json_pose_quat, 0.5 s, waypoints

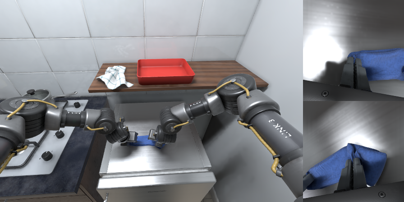R 567 -65 883, 50 11 -86, -20 -95 -24, 3. L 583 73 868, 43 -22 -88, -22 -97 14, 3. Base. Head -4 39. Camera 135 -6 1504, 78 -5 -63, -7 -100 0
{"right": {"position": [0.567, -0.065, 0.883], "rotation": [0.092, -0.955, 0.130, -0.251], "gripper": 0.003}, "left": {"position": [0.583, 0.073, 0.868], "rotation": [0.094, 0.964, -0.091, 0.231], "gripper": 0.003}, "base": [0.000, 0.000, 0.000], "head": [-0.070, 0.679]}

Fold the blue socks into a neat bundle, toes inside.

{"right": {"position": [0.573, -0.055, 0.892], "rotation": [0.086, -0.955, 0.131, -0.251], "gripper": 0.023}, "left": {"position": [0.584, 0.073, 0.864], "rotation": [0.091, 0.964, -0.084, 0.234], "gripper": 0.000}, "head": [-0.074, 0.680]}
